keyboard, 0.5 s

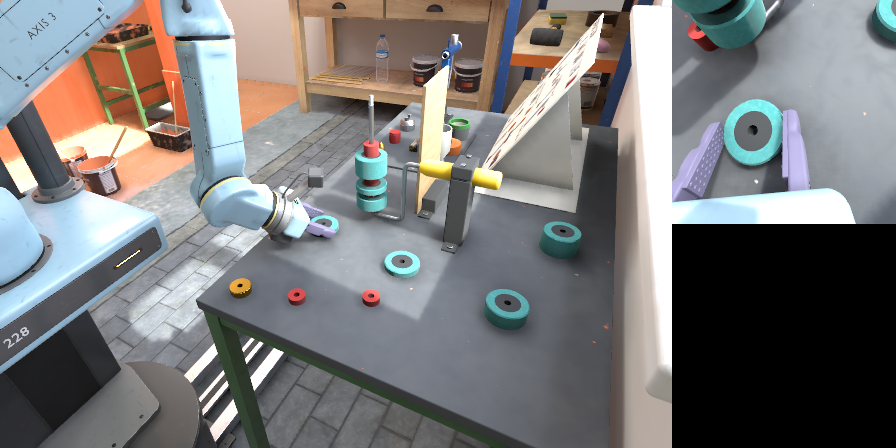R -40 437 596, 76 59 27, 34 0 -94, 55. Camera 452, -3 58 81, 100 5 0

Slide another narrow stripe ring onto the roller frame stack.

> d1 r27 x10
